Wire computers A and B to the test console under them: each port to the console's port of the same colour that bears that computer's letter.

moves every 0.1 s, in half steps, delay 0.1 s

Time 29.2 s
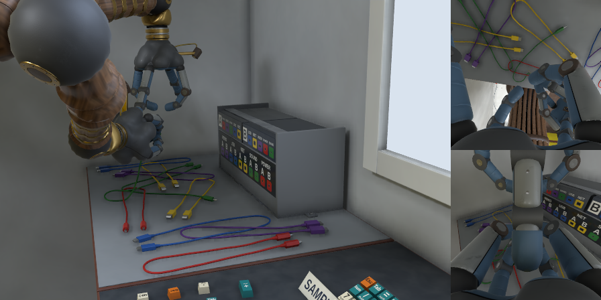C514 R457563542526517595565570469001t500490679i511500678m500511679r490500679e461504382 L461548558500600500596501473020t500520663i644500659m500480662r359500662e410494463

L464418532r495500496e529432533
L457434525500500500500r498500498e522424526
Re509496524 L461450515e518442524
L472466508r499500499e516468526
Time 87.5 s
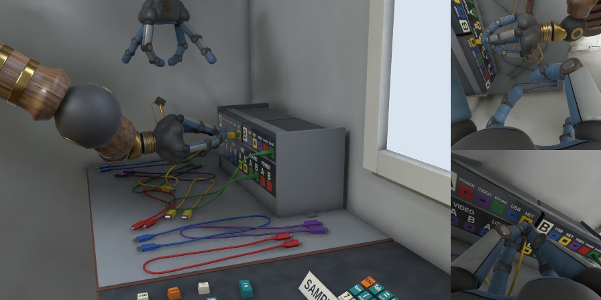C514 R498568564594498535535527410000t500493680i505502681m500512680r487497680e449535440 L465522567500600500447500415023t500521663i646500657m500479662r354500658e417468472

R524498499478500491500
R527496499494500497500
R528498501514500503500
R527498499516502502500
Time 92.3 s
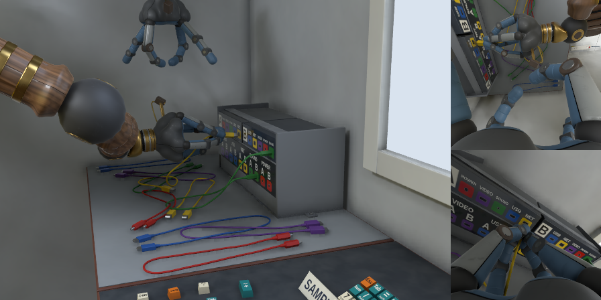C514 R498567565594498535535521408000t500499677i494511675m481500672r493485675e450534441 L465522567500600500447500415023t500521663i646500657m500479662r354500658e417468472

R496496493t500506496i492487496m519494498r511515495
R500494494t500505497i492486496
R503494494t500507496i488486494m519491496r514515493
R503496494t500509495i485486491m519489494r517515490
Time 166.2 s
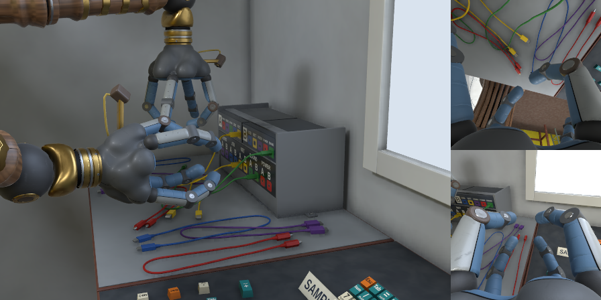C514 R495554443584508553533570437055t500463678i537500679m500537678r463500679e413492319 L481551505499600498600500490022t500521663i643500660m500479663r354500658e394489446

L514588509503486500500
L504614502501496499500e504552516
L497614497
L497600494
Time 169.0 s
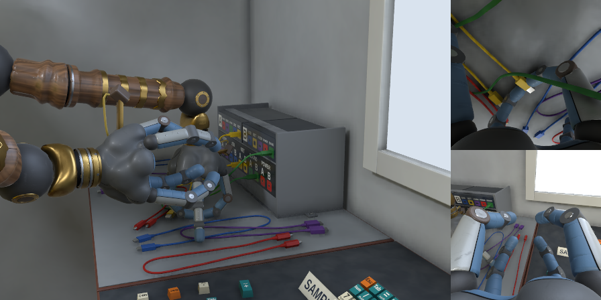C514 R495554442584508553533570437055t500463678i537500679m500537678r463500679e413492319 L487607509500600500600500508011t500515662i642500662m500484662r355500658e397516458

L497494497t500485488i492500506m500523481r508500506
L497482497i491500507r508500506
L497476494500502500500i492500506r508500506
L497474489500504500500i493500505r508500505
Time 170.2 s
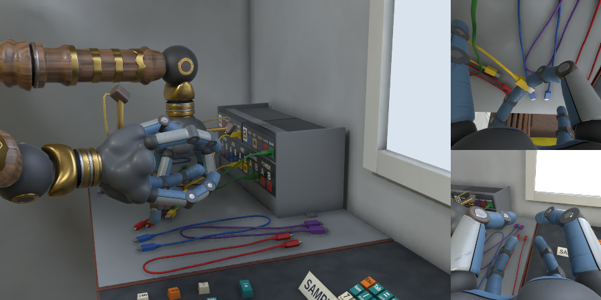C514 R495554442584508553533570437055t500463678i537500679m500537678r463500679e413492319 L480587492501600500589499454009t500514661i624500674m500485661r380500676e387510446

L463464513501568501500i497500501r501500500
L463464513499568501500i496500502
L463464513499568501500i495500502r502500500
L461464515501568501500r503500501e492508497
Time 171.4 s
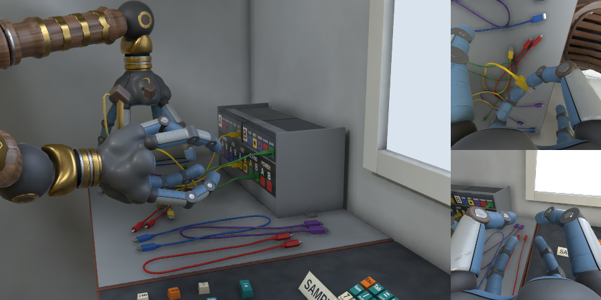C514 R495554442584508553533570437055t500463678i537500679m500537678r463500679e413492319 L458565508501600500454500411009t500514661i617500676m500485661r384500677e378508439

L486486563500568500500e545478524
L484488565500568500500e547496532
L484488565501568501500e547490532
L484488565501568501500e552476534
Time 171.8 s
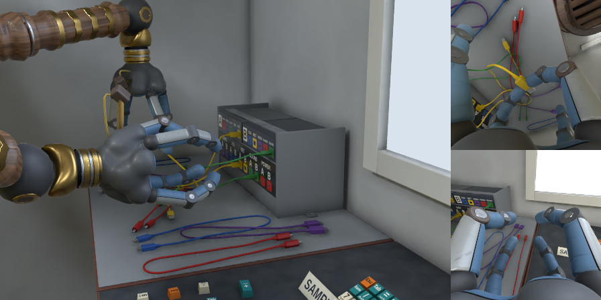C514 R495554443584509553533570437055t500463678i537500679m500537678r463500679e413492319 L454562522500600499416500446009t500514661i617500676m500485661r384500677e385505442

L484486565501568501500e552482536
L484488565503568500500
L487488565501568499500e551492545
L490494565500564500500e554472542
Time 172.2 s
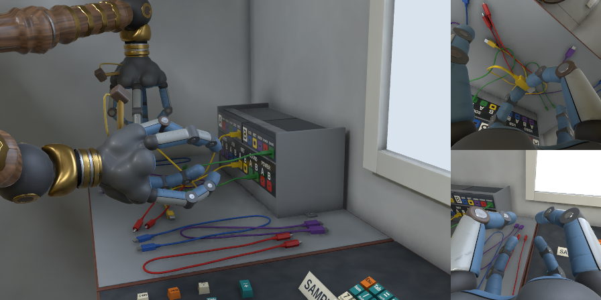C514 R495554443584509553533570437055t500463678i537500679m500537678r463500679e413492319 L451559537500600500400500495009t500514661i617500676m500485661r384500677e393502448

L513514551500548500500e553486549
L536534538501532501500e546514553
L541538522503516500500e536518546
L532530511
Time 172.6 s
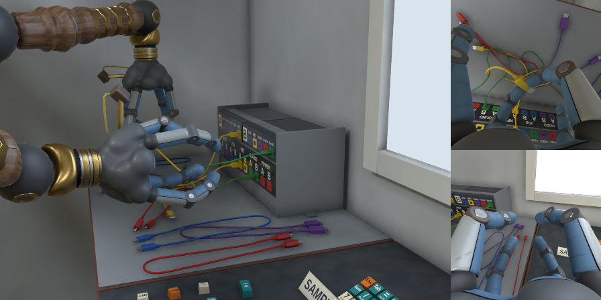C514 R495554443584509553533570437055t500463678i537500679m500537678r463500679e413492319 L456563548499600500404499527009t500514661i617500676m500485661r384500677e402500456

L517516500
L503504497
hold
hold
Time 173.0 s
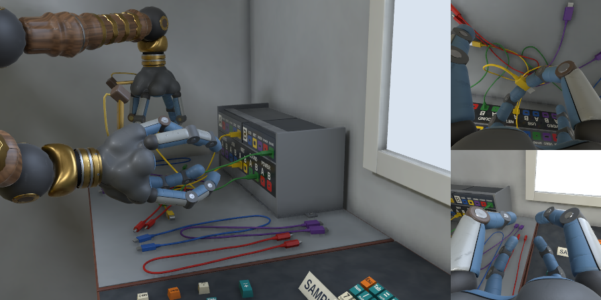C514 R495554442584508553533570437055t500463678i537500679m500537678r463500679e413492319 L459566549500600500404500528009t500514661i617500676m500485661r384500677e403502459

hold
Le518474513
Le522444509
Le522434509
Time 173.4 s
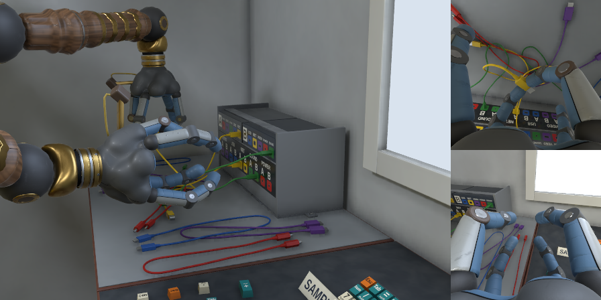C514 R495554443584509553533570437055t500463678i537500679m500537678r463500679e413492319 L459566549500600500404500528009t500514661i617500676m500485661r384500677e404500458

Le521436510
Le521434513
Le521434516
Le521434519
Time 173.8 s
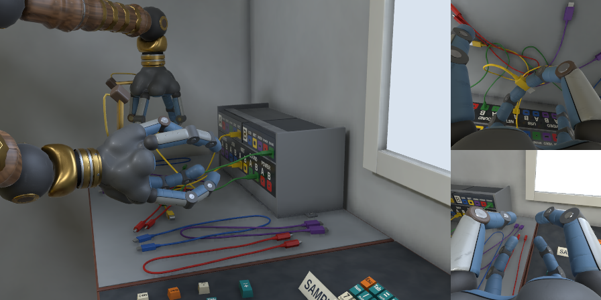C514 R495554443584508553533570437055t500463678i537500679m500537678r463500679e413492319 L459566549500600500404500528009t500514661i617500676m500485661r384500677e406486457

Le521438524
Le521440527
Le519436529
Le519440532
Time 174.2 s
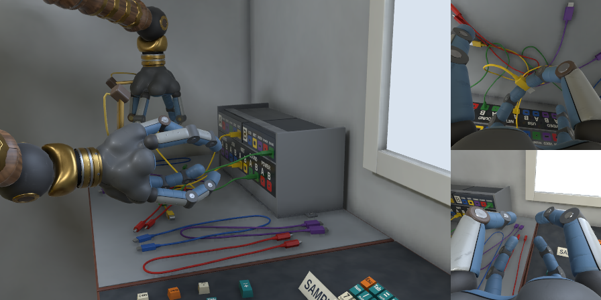C514 R495554443584508553533570437055t500463678i537500679m500537678r463500679e413492319 L459565549500600500404500528009t500514661i617500676m500485661r384500677e408471459

Le518444533
Le518442536
Le519440543
Le516454537
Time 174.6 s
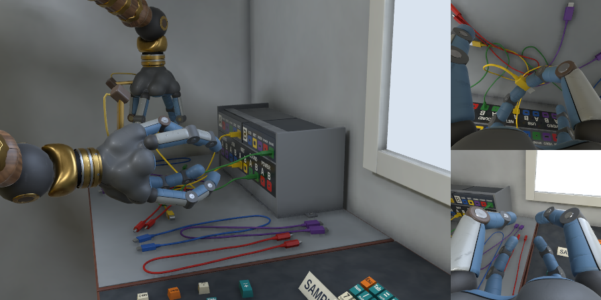C514 R495554443584508553533570437055t500463678i537500679m500537678r463500679e413492319 L459566549500600500404500528009t500514661i617500676m500485661r384500677e409458463

hold
hold
hold
R487502507501496501500
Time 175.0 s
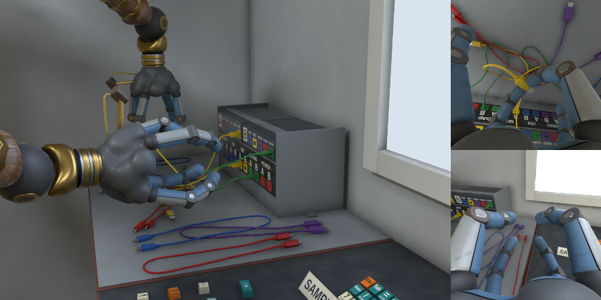C514 R495554443584508553533570437055t500463678i537500679m500537678r463500679e413492319 L459566549500600500404500528009t500514661i617500676m500485661r384500677e409452465

R473504521501490501500
R455506537500484500500
R441508554499478501500
R426510568497474503500
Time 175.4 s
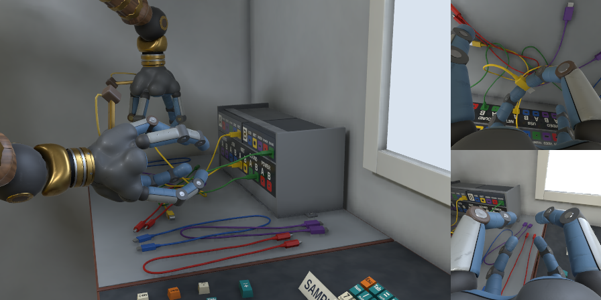C514 R488555449579509560538570440055t500463678i537500679m500537678r463500679e414492319 L459566549500600500404500528009t500514661i617500676m500485661r384500677e409452465

R416512575497470503500
R412514579497468503500
R411514580497466503500
R412512582497466503500
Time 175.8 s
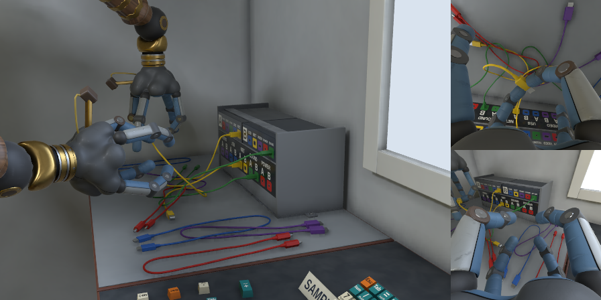C514 R469557467564512576548570447055t500463678i537500679m500537678r463500679e419493323 L459566549500600500404500528009t500514661i617500676m500485661r384500677e409452465

R412512582497466503500
R412512582497468503500
R415512579497468503500
R424512570499470501500
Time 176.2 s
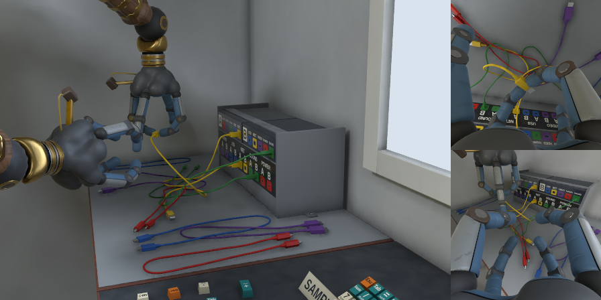C514 R449560487544515588559570459055t500463678i537500679m500537678r463500679e430496332 L459566549500600500404500528009t500514661i617500676m500485661r384500677e409452465

R434510558499474501500
R451508541499482501500
R467504526499488501500
R484502512499492501500
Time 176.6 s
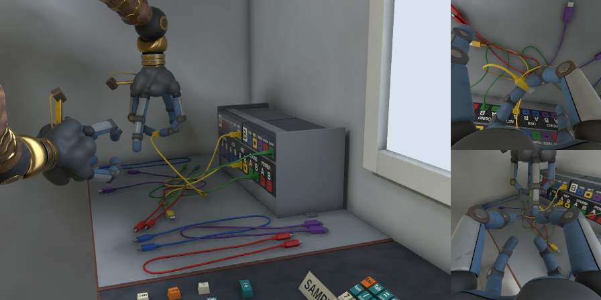C514 R436561499529517594564570468055t500463678i537500679m500537678r463500679e439500342 L459566549500600500404500528009t500514661i617500676m500485661r384500677e409452465

R496502501
hold
hold
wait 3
R502502496
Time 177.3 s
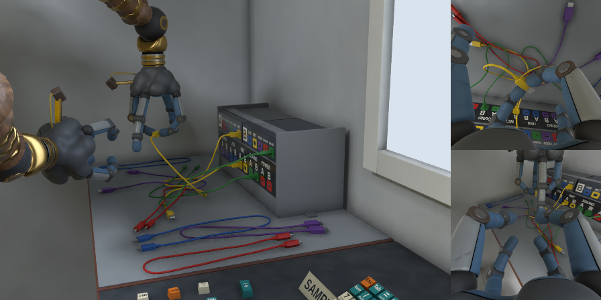C514 R435562500527518595564570469055t500463678i537500679m500537678r463500679e441499344 L459566549500600500404500528009t500514661i617500676m500485661r384500677e409452465

hold
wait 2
R511494500 Lt500488491i498500501m500520485
R525486503 Lt500490493m500517488
R542478507 Lt500491494m500515490
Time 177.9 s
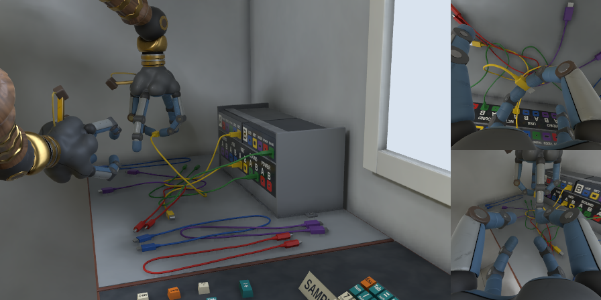C514 R436561501527518595564570469055t500463678i537500679m500537678r463500679e441498344 L459566549500600500404500528009t500514661i616500677m500486662r384500677e409452465

R553474515 Lm500513491
R551478545 Lt500492495m501512492
R544488580 Lt500493495
R540496614 Lm501511492
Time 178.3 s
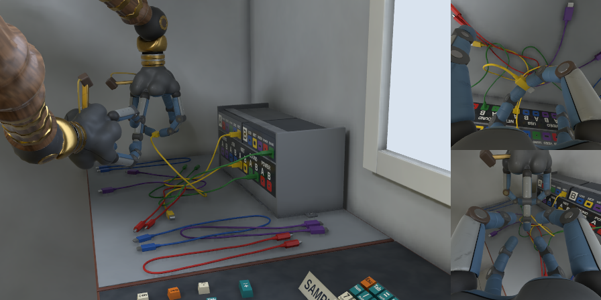C514 R447555509526518595564570469055t500463678i537500679m500537678r463500679e446493348 L459566549500600500404500528009t500514662i615500677m500485662r384500677e409452465

R537500628501502499500t500502500i498500500m500498500r502500500
R526506605t500504500i495500500m500496500r504500500 Lm500510493
R516512565 Lt500494495
R509520536t500504500i495500500m500496500r504500500
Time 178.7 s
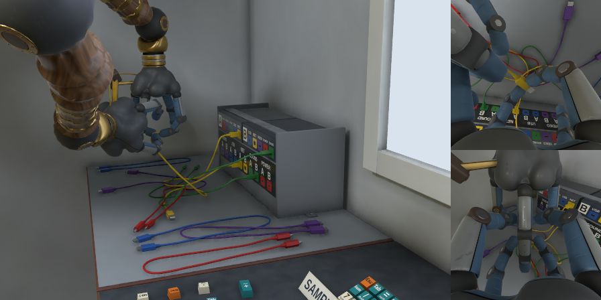C514 R455556533527517595565570469049t500466678i534500679m500535678r466500679e459496373 L459566549500600500404500528009t500514662i615500677m500485662r384500677e409452465

R505530523t500504500i495500500m500496500r504500500
R504532516t500504500i495500500m500496500r504500500 Lt500494496
R503528514t500504500i495500500m500496500r504500500
R503520509t500504500i495500500m500496500r505500500
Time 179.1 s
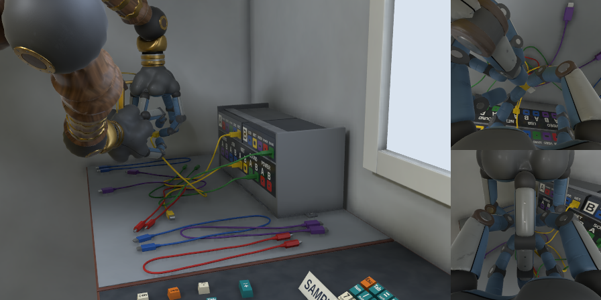C514 R457561539527517595565570469040t500471678i529500679m500530679r470500679e461501380 L459566549500600500404500528010t500515662i615500677m499486662r384500677e409452465

R501512504t500504500i495500500m500496500r505500500
R500504500t500504500i495500500m500496500r505500500
R499500499t500504500i495500500m500496500r505500500 L499498496
Rt500504500i494500500m500495500r505500500 L500496497
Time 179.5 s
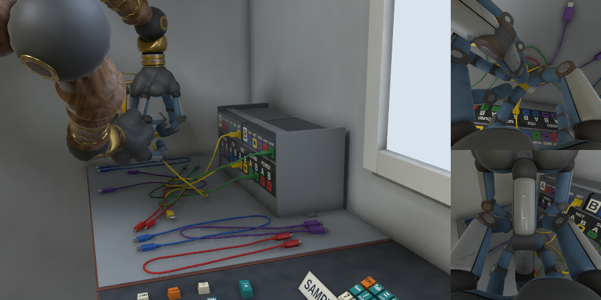C514 R457563540527517595565570469031t500476678i523500679m500526679r476500679e461503382 L459566549500600500404500528010t500515662i615500677m499486662r384500677e409452465

R499500499t500504501i494500500m500495500r505500500
R500498500t500504501i494500500m500495500r505500500 L499498499
R500498500t500505500i494500499m500495500r505500500
R500498500t500506500i494500500m500495500r505500500 L499498496
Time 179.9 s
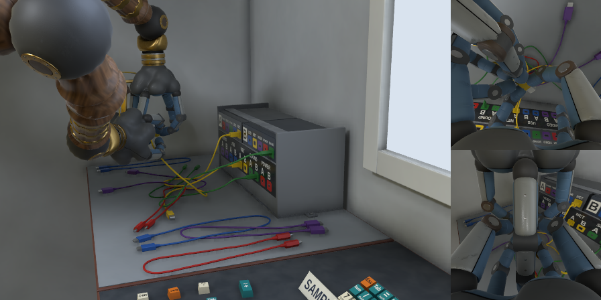C514 R457563541527517595565570469020t500481679i516500679m500520679r481500679e461503382 L459565549500600500404500528010t500515662i615500677m499486662r384500677e409452465

R501498501t500506500i494500500m500495500r506500500 L499498496t500495496m500507495
Rt500505500i500500499m500494500r506500500 L500498497t500498499m500503499
R500500500t500506499i501499499m500494499r506500499 L500498497t500501500m501500500
R500498500t500501499m500496499r501500498 L499496496t500501500m501499500
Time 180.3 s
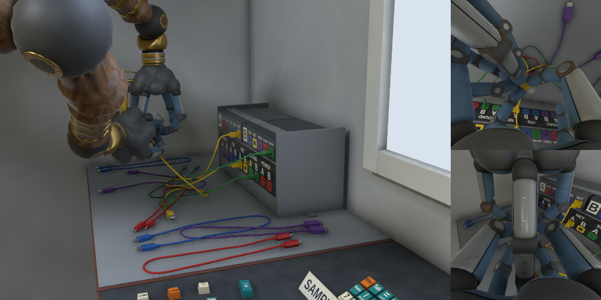C514 R457562541527517595565570469009t500487680i513501679m500515680r486500680e461502383 L459565549500600500404500528011t500515663i615500677m499485663r384500677e409452465

Rt500505497i491499497m500493496r508500495 Lt500502499m501498499
R500498497t500508495i485499494m500488493r514500492 L497498497t500502499m500498499
Rt500511494i482500491m500484491r518500491 L499496499t500505499i506500497m500495499r494500497
Rm499485491r517500491 L501486504t500504500i517500491m501496500r484500491
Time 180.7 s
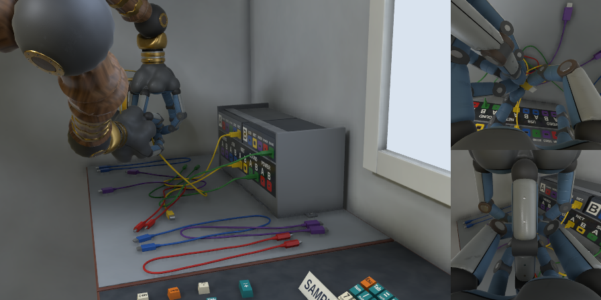C514 R457562542527517595565570469004t500489678i510501679m501513679r488500679e462502383 L459564549500600500404500528016t500518662i615500677m499482662r384500677e409451464

R500500497 L503476511t500502501i520500488r480500488
L504466518i519500488r480500487e520480539
Rt500504498i489499494m499491495r512501494 L507456521i514500490r485500489e519474540
L508440528i510500492e519470543
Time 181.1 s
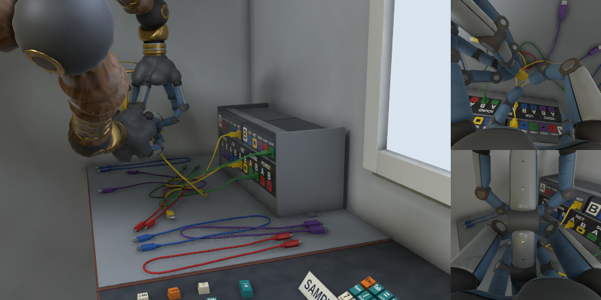C514 R457562542527517595565570469001t500492677i510501679m501512678r488499679e462502383 L460558552500600500404500528022t500521663i637500665m500479662r362500664e409448466

Rm499490494 L509428533i506500495r495500496e519468546
Rt500505497r512501493 L509426533i504500497r497500498e519468546
L508434531e520488539
L507450524e523512530
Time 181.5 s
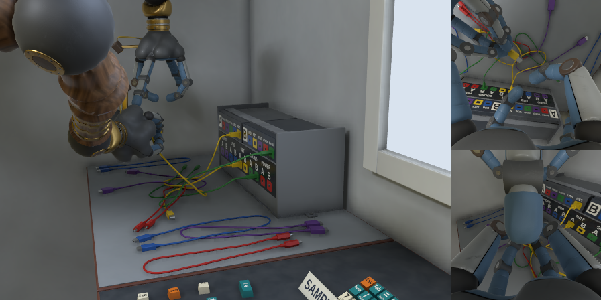C514 R457562542527517595565570469001t500491678i510501679m501512679r488499679e462502383 L462542560500600500404500528022t500521663i646500658m500479662r354500658e410441471

L504468516e523518527
L503484506
hold
hold
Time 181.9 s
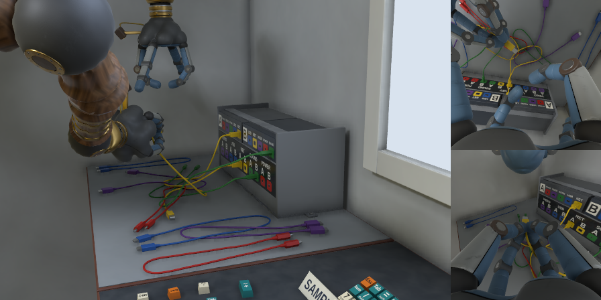C514 R457562542527517595565570469001t500491677i510501679m501512679r488499679e462502383 L463536564500600500404500528022t500521663i646500658m500479662r354500658e411442472

hold
hold
R497502497 L499502496
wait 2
L499500496r500500499
hold
Lr499500499
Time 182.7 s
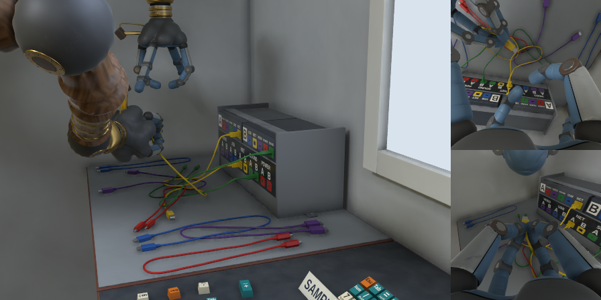C514 R457562542527517595565570469001t500491677i510501679m501512679r488499679e462502383 L463536563500600500404500528022t500521663i646500658m500479662r355500658e411442472

R503500494500506500500 L500494494r497500497
R507502487501518499500 L503482489r497500497
R515504478502536496500 L505466479r495500496
R520508469500552494500i488499493 L511452468500498500500e501502501
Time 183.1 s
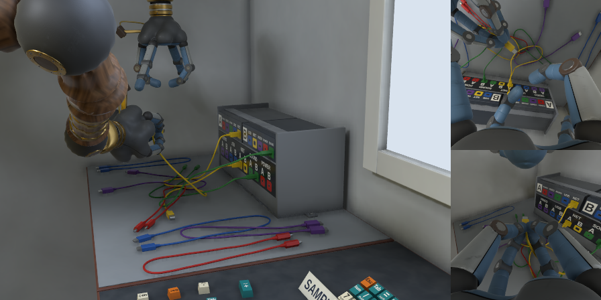C514 R458562541533517593563570465001t500491677i510501679m501512679r488499679e462502384 L464535562500600500404500528022t500521663i646500658m500479662r358500661e410442472

R525510465500560494500t500507496i486499492m499488493r514501492 L519446451500496500500r495500496e499514490
R528512462500564494500i485499491m499486492r516501491 L530454430500496500500
R531512462500568492500t500508495i484499490r516501490 L534468420500494500500
R533512463500568492500 L533484424500492500500
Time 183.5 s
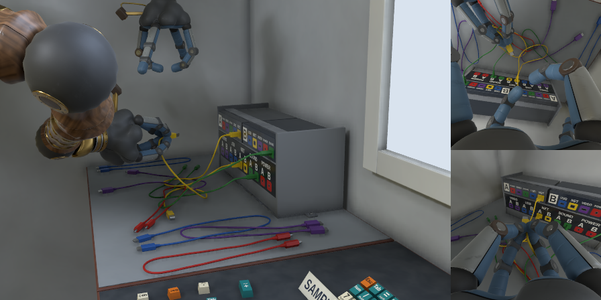C514 R465563534568515572546568443001t500492677i510501679m501512678r488499679e459516392 L468524552500600500403500525022t500521663i646500658m500479662r354500658e406443465

R543512473500562494500 L525496440499494501500e500502500
R558514483500556494500 L518502455499496501500e504498507
R571514496500542494500 L511502471
R576514510500522497500 L503502486499498499500
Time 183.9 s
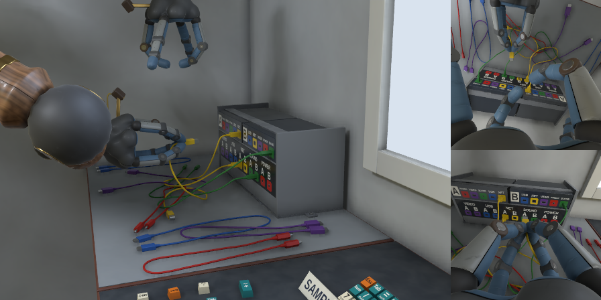C514 R476565527593511535520566427001t500492677i510501679m501512678r488498679e452535407 L474522539499600500402499521022t500521663i646500658m500479662r354500657e403444460

R577510517
R572508520 L499500496500500500500
R559506518
R545504512
